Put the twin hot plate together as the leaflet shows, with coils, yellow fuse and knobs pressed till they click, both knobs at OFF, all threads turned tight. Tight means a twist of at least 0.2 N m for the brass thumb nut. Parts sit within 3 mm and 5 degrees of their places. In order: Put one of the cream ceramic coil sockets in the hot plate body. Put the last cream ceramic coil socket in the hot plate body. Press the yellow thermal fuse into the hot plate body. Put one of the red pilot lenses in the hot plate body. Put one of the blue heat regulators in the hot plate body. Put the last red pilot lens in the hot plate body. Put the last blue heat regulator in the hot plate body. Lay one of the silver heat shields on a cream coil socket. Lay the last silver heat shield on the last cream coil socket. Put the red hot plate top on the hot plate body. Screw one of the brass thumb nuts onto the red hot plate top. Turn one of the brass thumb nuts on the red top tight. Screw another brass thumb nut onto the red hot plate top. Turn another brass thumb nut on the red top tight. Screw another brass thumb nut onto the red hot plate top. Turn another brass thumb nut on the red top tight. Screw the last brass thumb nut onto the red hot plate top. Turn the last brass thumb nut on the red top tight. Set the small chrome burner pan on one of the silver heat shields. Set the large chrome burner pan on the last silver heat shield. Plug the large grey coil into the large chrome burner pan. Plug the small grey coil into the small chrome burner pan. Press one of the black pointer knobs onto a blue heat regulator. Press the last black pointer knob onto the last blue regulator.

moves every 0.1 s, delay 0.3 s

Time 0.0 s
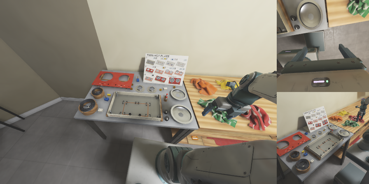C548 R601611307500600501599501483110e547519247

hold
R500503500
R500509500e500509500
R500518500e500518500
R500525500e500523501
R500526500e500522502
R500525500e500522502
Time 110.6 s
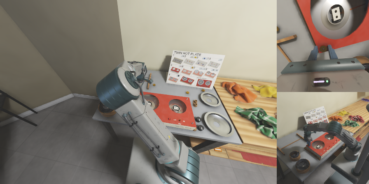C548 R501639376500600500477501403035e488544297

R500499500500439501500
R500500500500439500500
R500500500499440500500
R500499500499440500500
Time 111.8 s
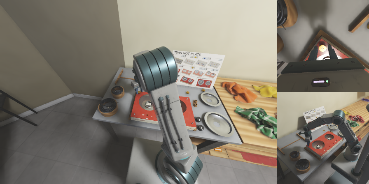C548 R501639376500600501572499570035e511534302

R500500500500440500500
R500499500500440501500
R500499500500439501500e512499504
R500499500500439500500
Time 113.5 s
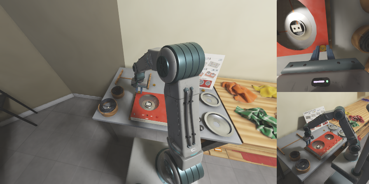C548 R501639376500600500408500539023e523533306

R500500500500560499500
R500500500500560499500
R500500500500560499500e483502496
R500500500500561500500
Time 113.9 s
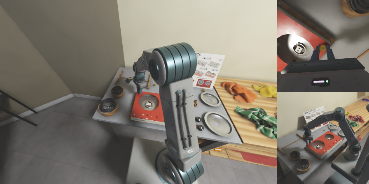C548 R501638376500600501469499595023e518533304

R500500501500561499500
R500500501500560499500
R500500501500560500500e482505495
R500500501501561500500
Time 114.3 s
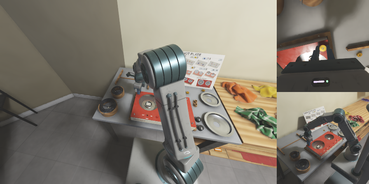C548 R501639376500600501552500585023e512534302

R500500501501561499500
R501500501501560499500
R501500501501560499500
R501500501501561499500e478509495
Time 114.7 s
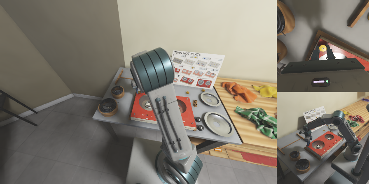C548 R501639375500600500599500517023e505536300

R501500501501561499500
R501500501501560499500
R502500501500560499500
R502499501500561499500e476514496
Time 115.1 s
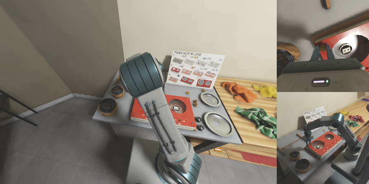C548 R501639375499600500577501437023e497539298

R502499501500559499500
R502499501500551499500
R502499501500539499512
R502499501500523499500
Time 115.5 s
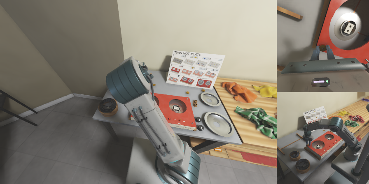C548 R501639375499600500503500400023e488544297

hold
R500501499500501499500
R500501499500496499500
R501500499500476500500
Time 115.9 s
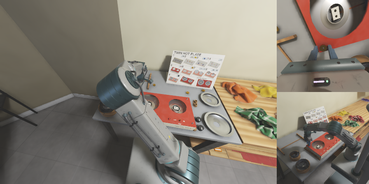C548 R501638376499600500457500410035e485547296

R501500500499454500500e516489502
R501500500499442500500
R499500500499440500500
R500499500500440501500e521488504
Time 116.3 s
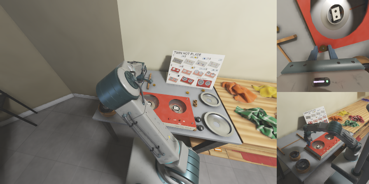C548 R502639376500600500477500403035e488544297

R500499500500439501500
R500500499499439500500
R500500500499440500500
R500500500499440501500
